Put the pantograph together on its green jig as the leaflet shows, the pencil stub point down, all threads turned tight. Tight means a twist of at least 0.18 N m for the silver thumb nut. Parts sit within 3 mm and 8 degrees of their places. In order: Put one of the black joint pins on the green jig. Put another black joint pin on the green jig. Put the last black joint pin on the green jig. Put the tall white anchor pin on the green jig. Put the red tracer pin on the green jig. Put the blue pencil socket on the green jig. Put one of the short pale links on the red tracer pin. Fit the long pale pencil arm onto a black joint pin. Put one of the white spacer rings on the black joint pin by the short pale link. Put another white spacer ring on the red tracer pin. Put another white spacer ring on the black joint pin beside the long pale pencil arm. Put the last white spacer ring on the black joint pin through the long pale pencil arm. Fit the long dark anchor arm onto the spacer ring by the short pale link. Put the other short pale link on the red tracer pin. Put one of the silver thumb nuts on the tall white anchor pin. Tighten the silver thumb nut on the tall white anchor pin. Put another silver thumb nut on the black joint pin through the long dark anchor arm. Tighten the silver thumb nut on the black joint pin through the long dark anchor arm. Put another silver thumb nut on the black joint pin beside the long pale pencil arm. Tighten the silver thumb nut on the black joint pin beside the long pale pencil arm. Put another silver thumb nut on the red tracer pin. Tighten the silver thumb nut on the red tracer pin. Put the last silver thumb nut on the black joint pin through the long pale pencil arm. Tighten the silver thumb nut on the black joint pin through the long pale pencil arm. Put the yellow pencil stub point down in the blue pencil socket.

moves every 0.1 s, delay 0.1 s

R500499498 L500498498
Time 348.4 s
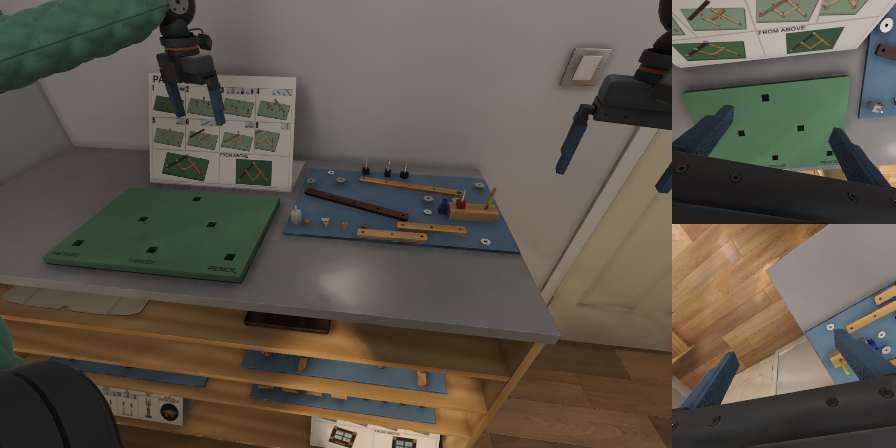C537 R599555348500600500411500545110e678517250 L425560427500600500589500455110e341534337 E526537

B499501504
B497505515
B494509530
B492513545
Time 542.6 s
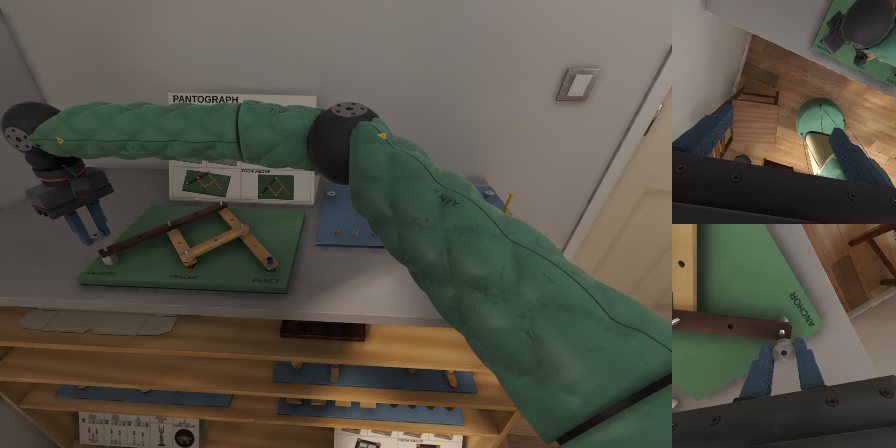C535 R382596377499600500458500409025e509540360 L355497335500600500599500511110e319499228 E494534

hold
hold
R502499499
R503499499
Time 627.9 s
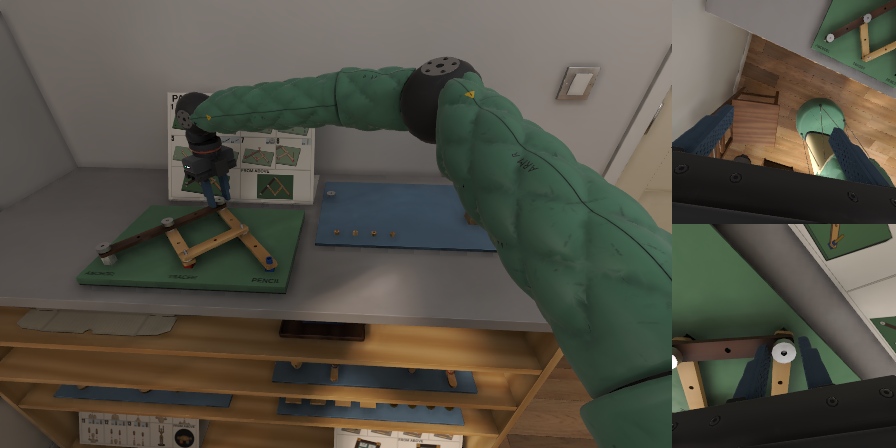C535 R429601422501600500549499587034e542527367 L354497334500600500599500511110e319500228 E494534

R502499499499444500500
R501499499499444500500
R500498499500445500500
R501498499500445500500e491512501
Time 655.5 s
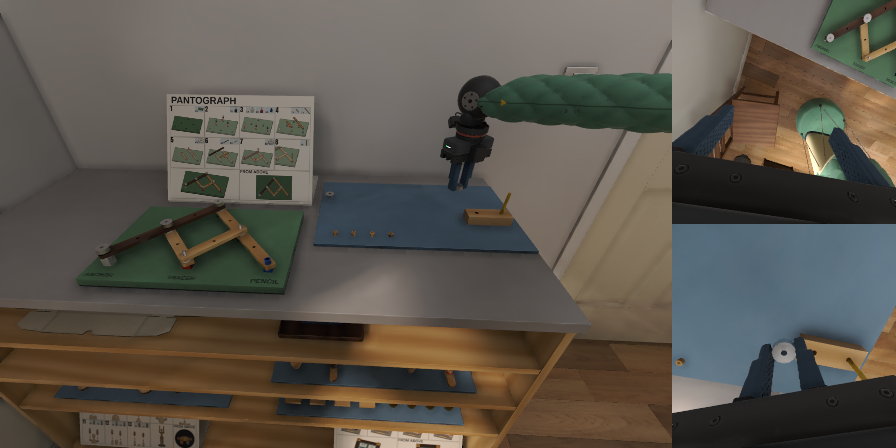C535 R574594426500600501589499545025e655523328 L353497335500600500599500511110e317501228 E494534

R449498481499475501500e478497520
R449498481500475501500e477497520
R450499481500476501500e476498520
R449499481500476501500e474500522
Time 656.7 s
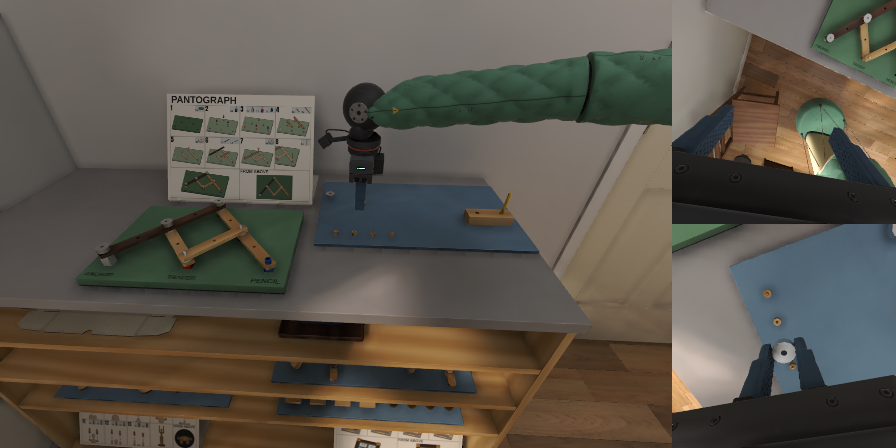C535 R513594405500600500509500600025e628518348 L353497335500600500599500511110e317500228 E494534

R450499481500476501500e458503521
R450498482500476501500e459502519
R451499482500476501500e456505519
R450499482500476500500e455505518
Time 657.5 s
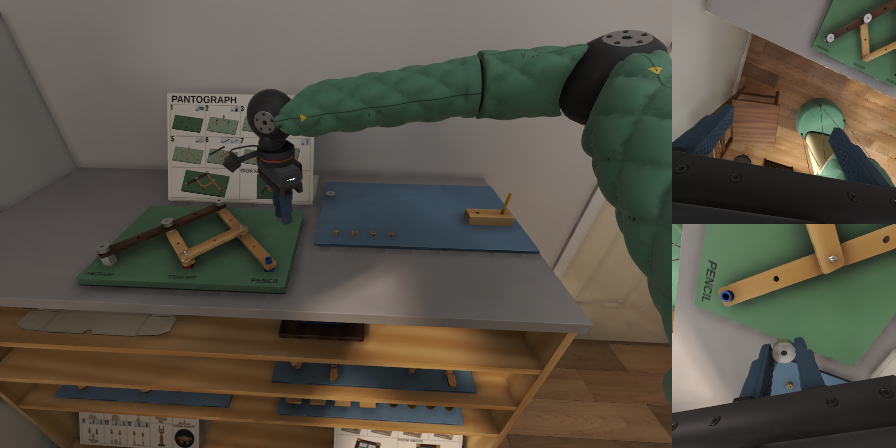C535 R471594391500600500442501582025e595518362 L354497335500600500599500511110e318500228 E494534

R451498483500476501500e451509511
R451499482500476500500e449508509
R451498482500476500500e448509507
R450499481500476500500e447509505
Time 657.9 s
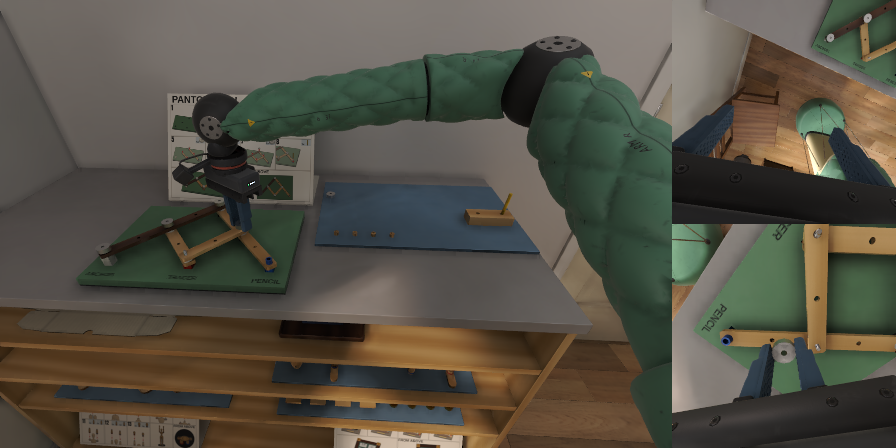C535 R447594383500600499415501553025e571521367 L354497335500600500599500511110e318500228 E494534

R453500483500477501500
R459500484500480501500
R467502487500484501500
R479503492500489500500
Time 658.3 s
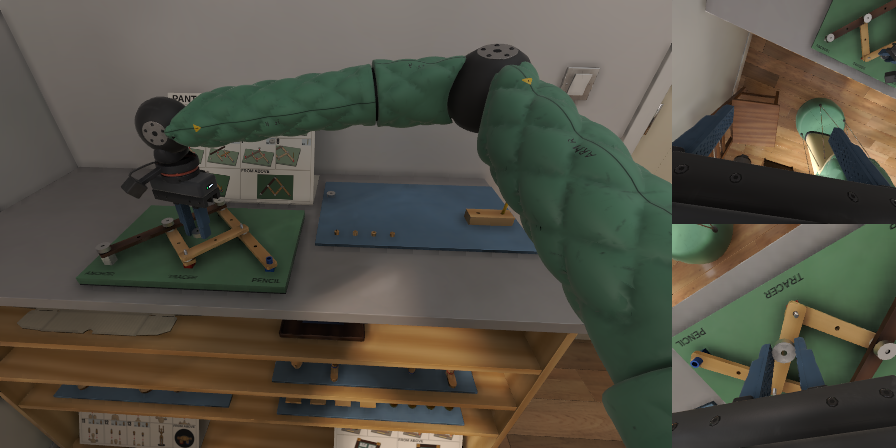C535 R430594377500600499404501526025e555523368 L354497335500600500599500511110e319500228 E494534

R489503495500494500500
hold
R500499498501499501500
hold
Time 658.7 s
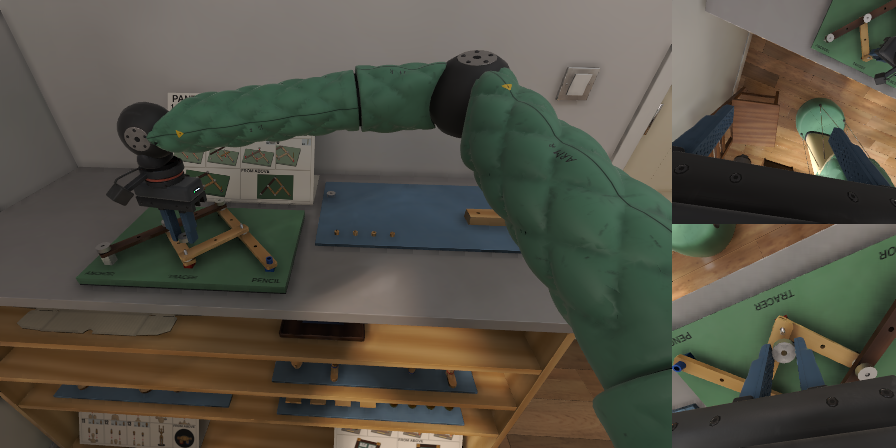C535 R426596376500600499402501521025e552524368 L355497335500600500599500511110e319499228 E494534

hold
hold
R500499499
R500500498
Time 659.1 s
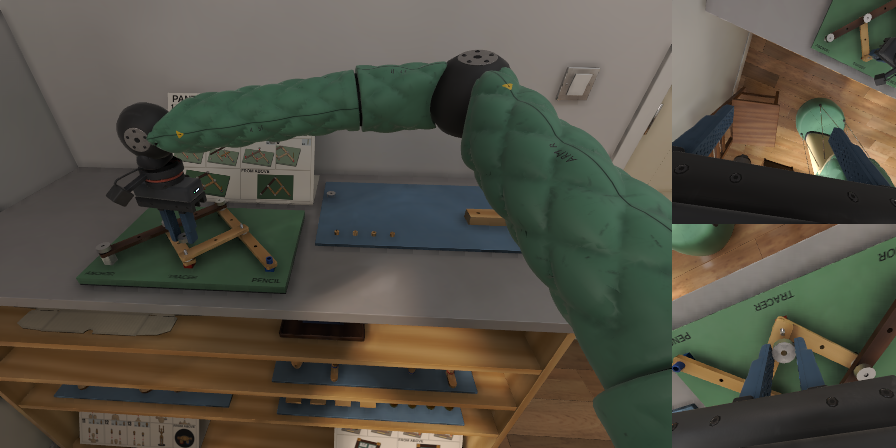C535 R426596376500600500402500520025e552524368 L354497335500600500599500511110e319500228 E494534

R500501496
R501501495
R500502495
R500502495
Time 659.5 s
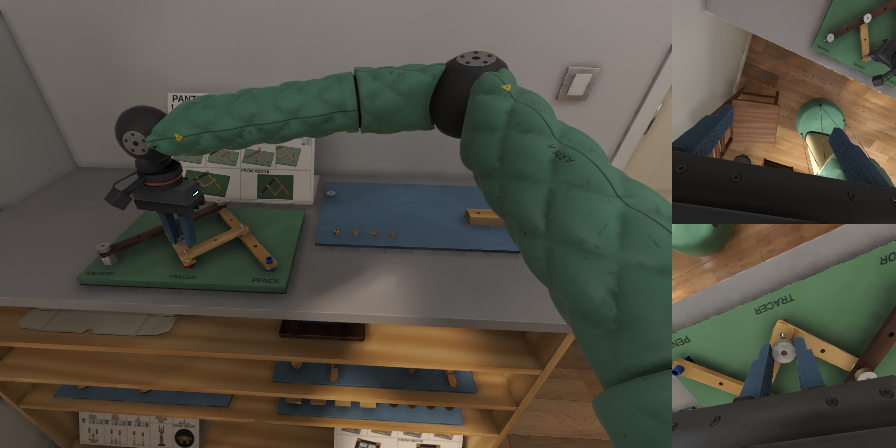C535 R426597375500600500402500520025e552525368 L354497335500600500599500511110e319499228 E494534

R500503495
R500503497
R501503498
R501503498
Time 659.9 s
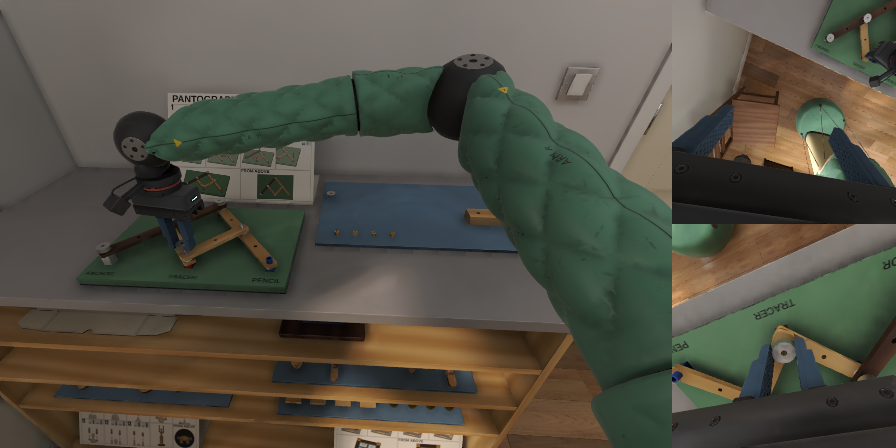C535 R425599373500600500402500520025e551526368 L354497335500600500599500511110e319499228 E494534

R501504499
R501504499
R502503499
R502502499
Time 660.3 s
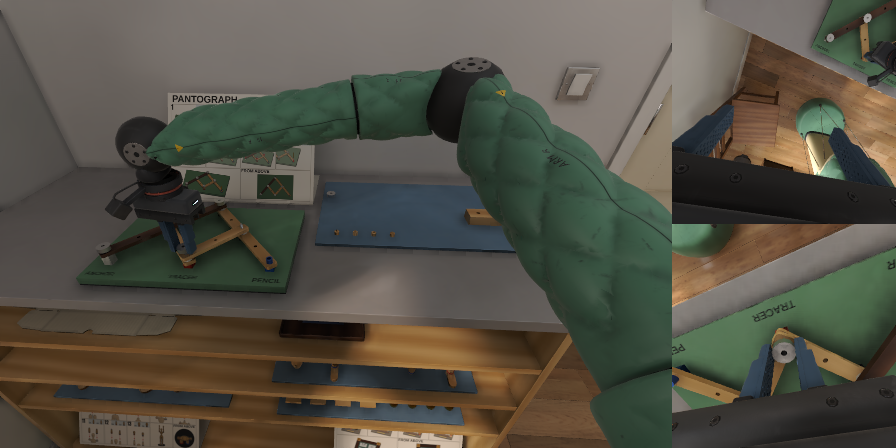C535 R425601373500600500402500520025e551527368 L354497335500600500599500511110e319499228 E494534

hold
R501499499
hold
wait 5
R501498499500522500500e493497499
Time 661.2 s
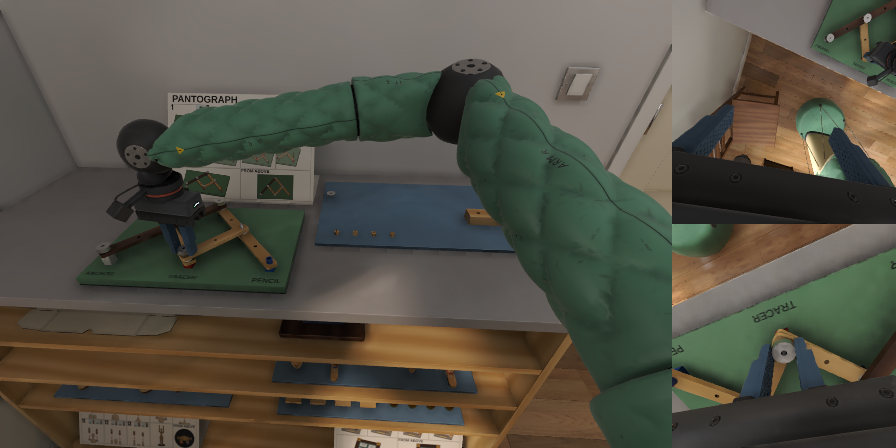C535 R426601373500600500402500520025e551527368 L354497335500600500599500511110e319499228 E494534

R501498499500543500500
R501498499500553500500
R501498499500552500500e493492497
R501498499500554500500
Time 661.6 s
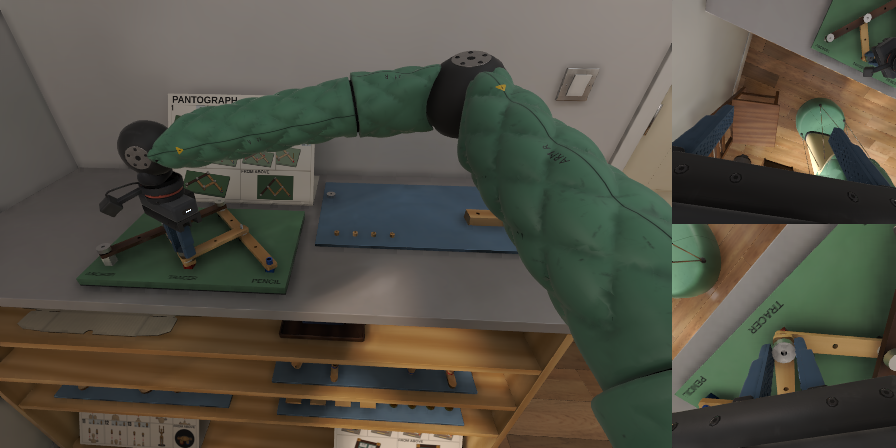C535 R426602373500600499429500571025e550522367 L354498335500600500599500511110e318500228 E494534

R501498499500553500500
R501498499500553500500e491489496
R501498499500554500500
R501498499500554500500
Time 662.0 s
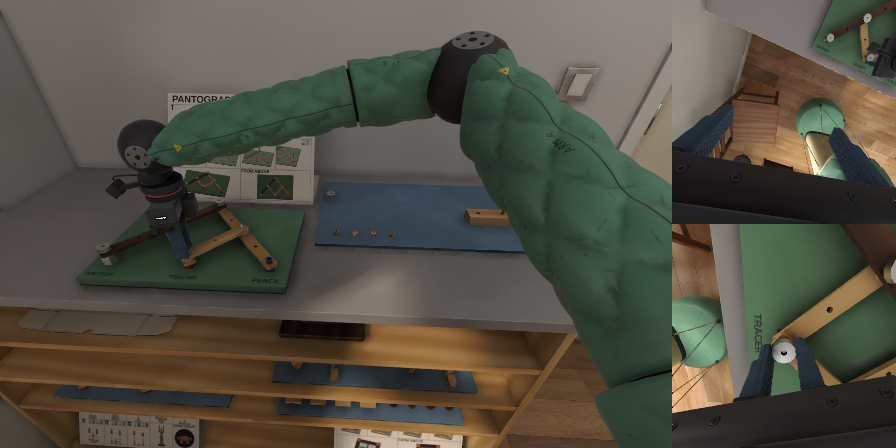C535 R426602373500600499488501599025e549518366 L354497335500600500599500511110e318500228 E494534

R501498499500553500500e490486494
R501498499501553500500
R501498499501554500500
R501498499500553500500
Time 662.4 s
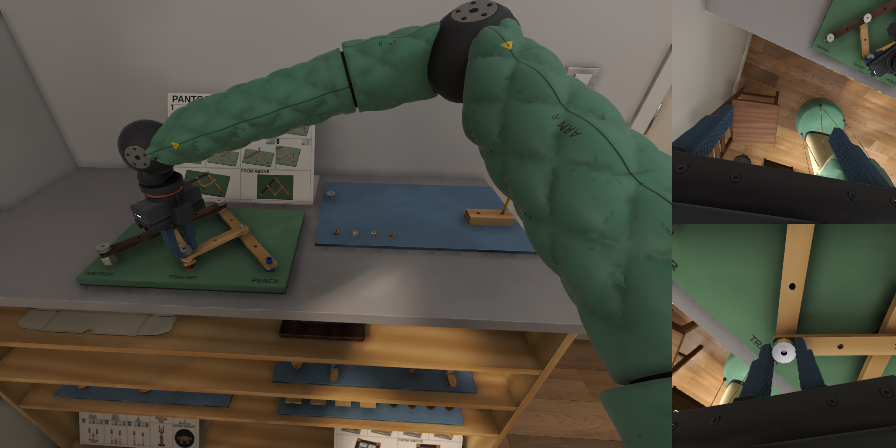C535 R426602373500600500561500579025e547510363 L354497335500600500599500511110e318500228 E494534

R501498499500553500500
R501498499500554500500e485484491
R501498499500554500500
R501498499500554500500
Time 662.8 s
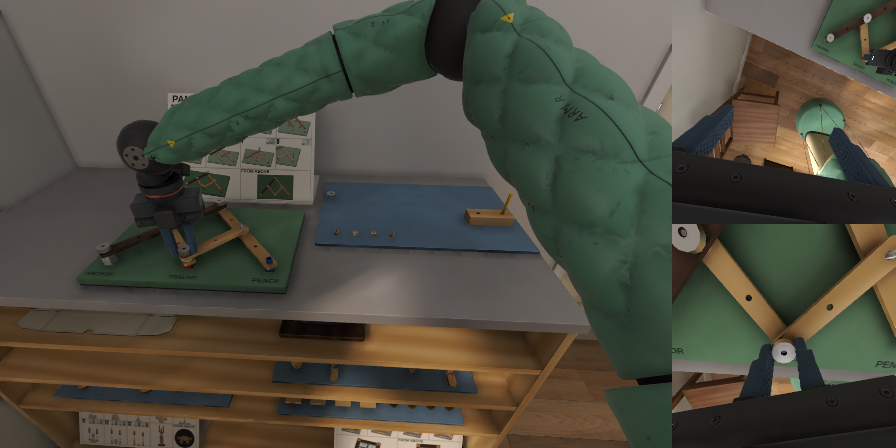C535 R426602373500600500599500515025e544502359 L354497335500600500599500511110e318500228 E494534

R501498499501553500500
R501498499501553500500
R501498499500554500500e480481486
R501498499500554500500
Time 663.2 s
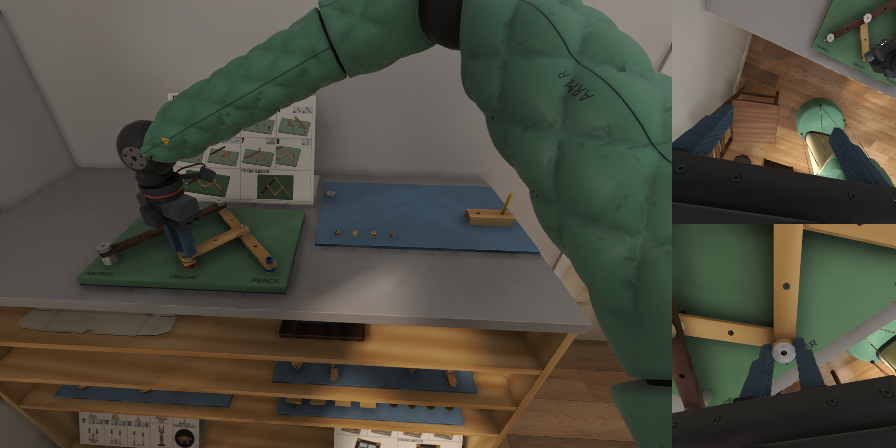C535 R426602373500600500582500443025e539492354 L354497335500600500599500511110e319500228 E494534

R501498499500551500500
R501498499501532500500
hold
hold
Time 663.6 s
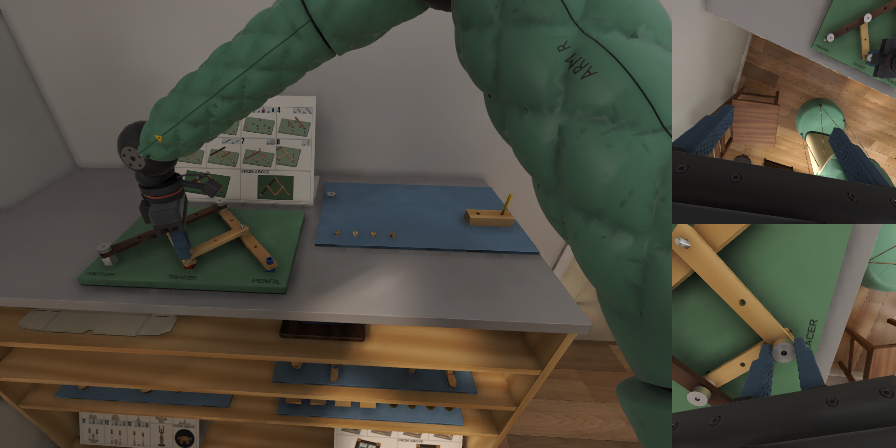C535 R426602373501600500529500404025e534484348 L354498335500600500599500511110e319500228 E494534

hold
R501498499500498500510
R501498499500493500509
R501498499500475500500
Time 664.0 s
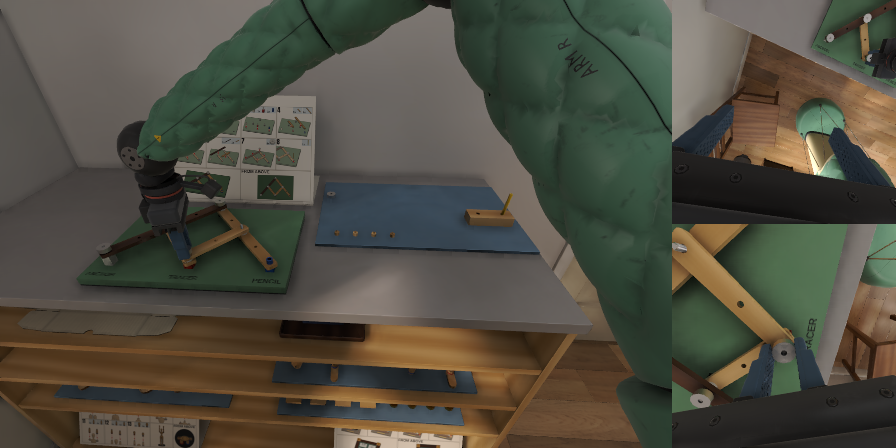C535 R426602373501600500529500404028e534484347 L355498335500600500599500511110e319500228 E494534

R501499499500456500500
R502499500500446500500
R502498500500445500500
R501498499500444500500
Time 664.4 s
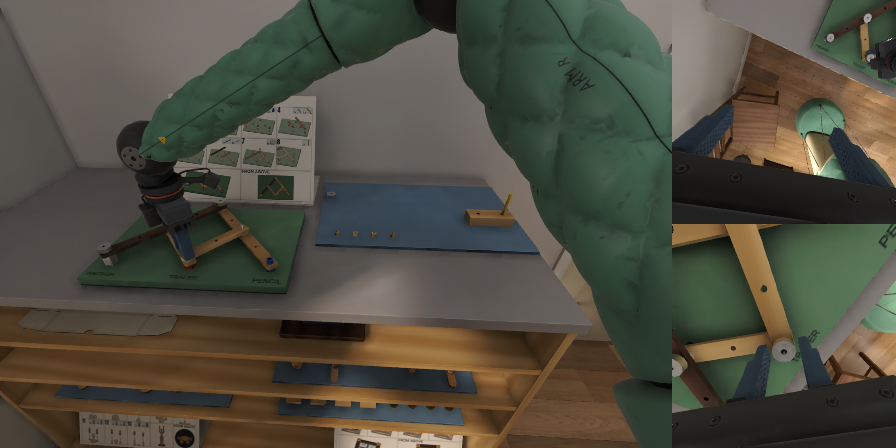C535 R426602373501600500573500431034e538491353 L355498335500600500599500511110e319500229 E494534

R501499498500445500500
R501499498500444500500
R501499499500444500500
R501498500500444500500e502527511
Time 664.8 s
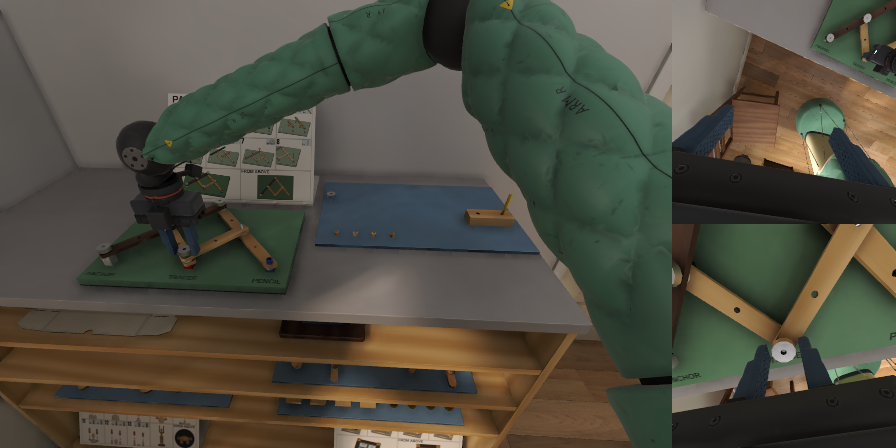C535 R426602373500600501599499514034e545503360 L354498335500600500599500511110e319500228 E494534

R501499499499444500500
R501498499499444500500
R501498499500444500500e500524509
R501498499500444500500
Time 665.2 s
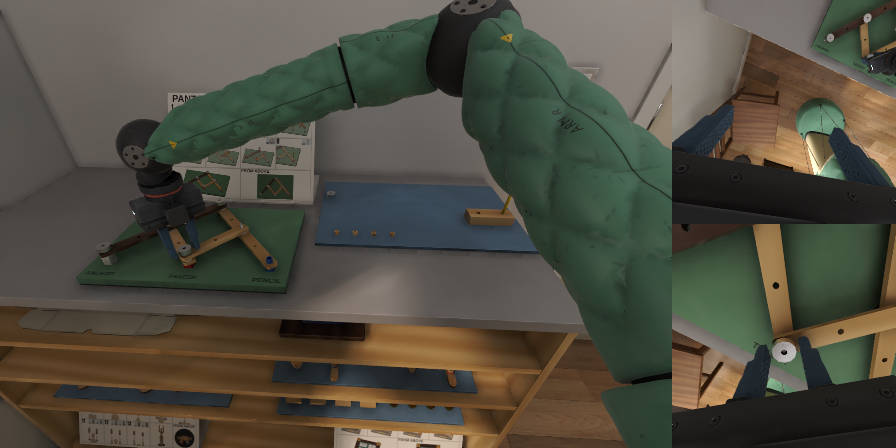C535 R426601373501600500566500575034e547510363 L354497335500600500599500511110e319499228 E494534

R501499499500444500500
R501499499500445500500e499523507
R501498499500445500500
R501498499500444500500e498519505
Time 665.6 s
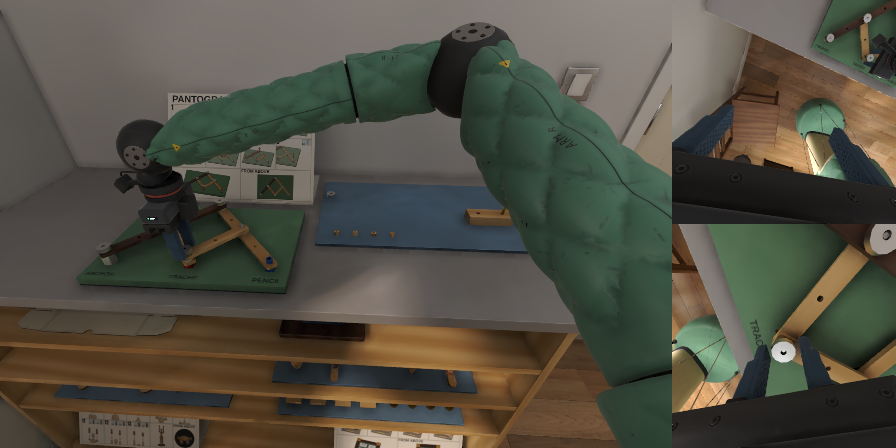C535 R426601373500600500493500600034e549517366 L354497335500600500599500511110e319500228 E494534

R501499499500444500500
R501499499499445500500
R501499499499445500500e497518504
R501498499500444500500
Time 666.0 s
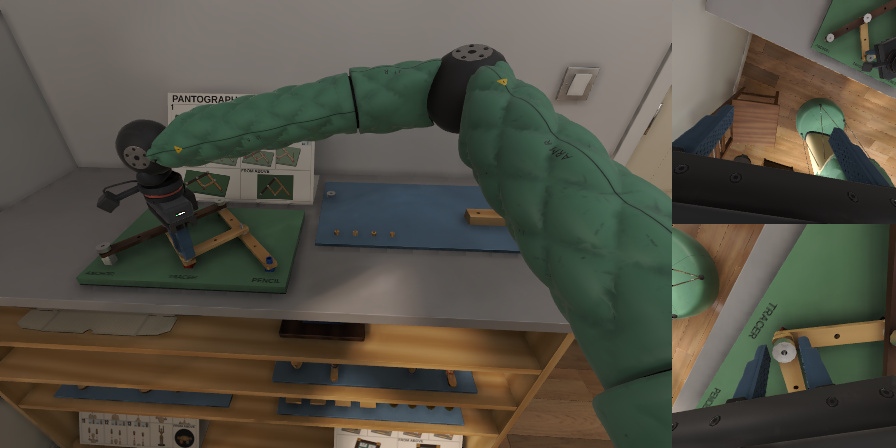C535 R426601373500600500423500564034e551524367 L354497335500600500599500511110e319499228 E494534

R501498499500445500500
R501498499500445500500
R501499499500445500500
R501499499500444500500e495512502
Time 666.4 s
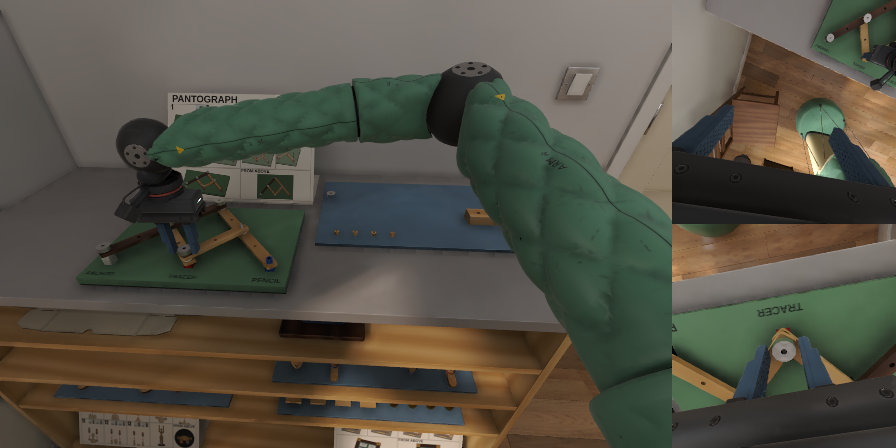C535 R426601373500600500402500480034e552531369 L354497335500600500599500511110e319499228 E494534

R501498499500448500500
R501498499500467500500
hold
R501498499500498500500
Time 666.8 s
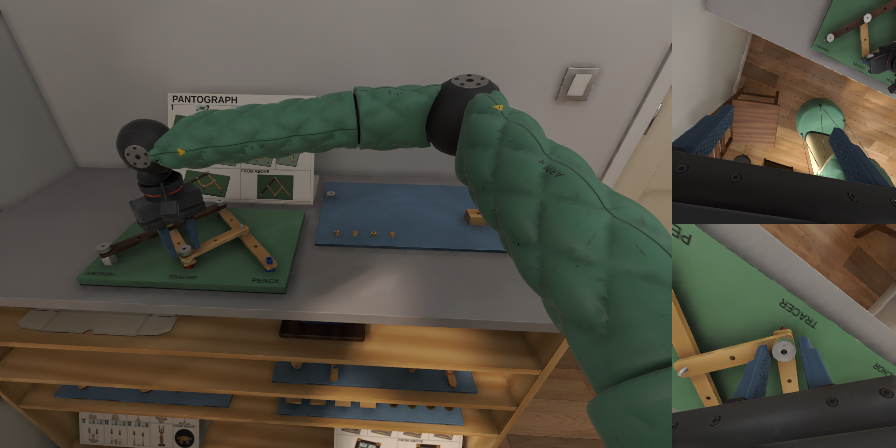C535 R426601373500600500429500429034e552532369 L354497335500600500599500511110e318500228 E494534

hold
hold
R501499499500502500466
R501499499500508500500
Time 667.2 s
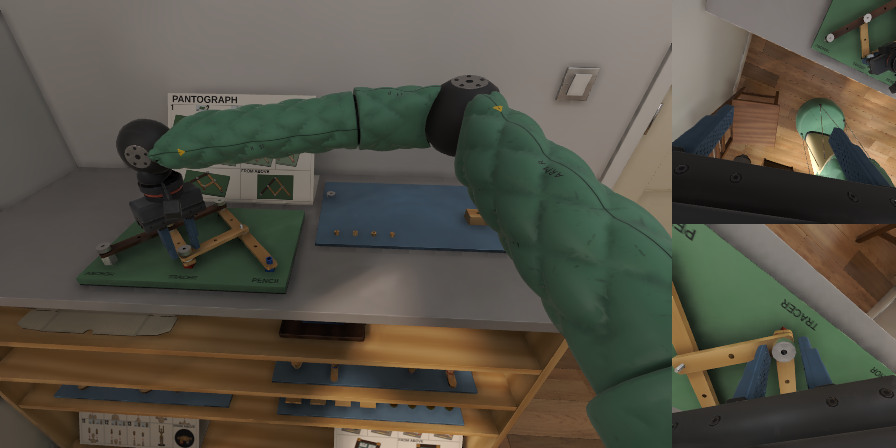C535 R426601373500600500431500428034e552533369 L354497335500600500599500511110e319500228 E494534

R501498499500525500500
R501498499501544500500
R501498499501554500500
R501498499500556500500e493493498
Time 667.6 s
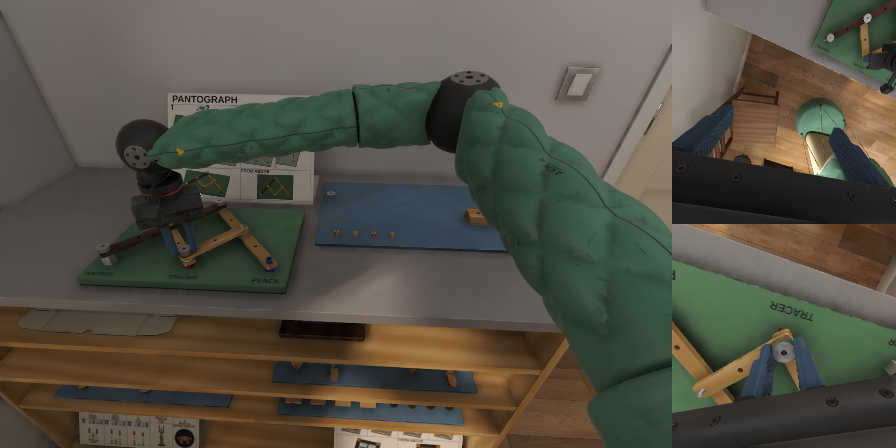C535 R426601373501600500407501464023e551531369 L354497335500600500599500511110e318500228 E494534

R501498499500556500500
R501498499500556500500
R501498499501556500500e493490497
R501498499501556500500
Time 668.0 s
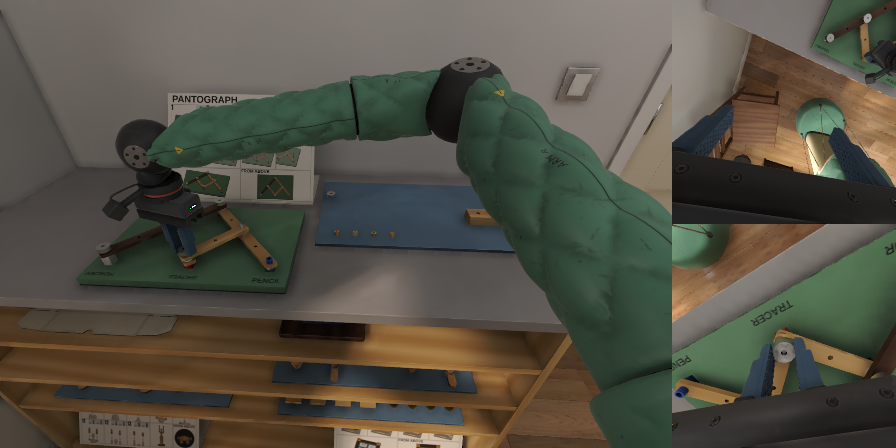C535 R426602373501600500414501551023e551525368 L354497335500600500599500511110e318500228 E494534

R501498499501555500500
R501498500500556500500e492489496
R502498500500556501500
R502498499501556500500
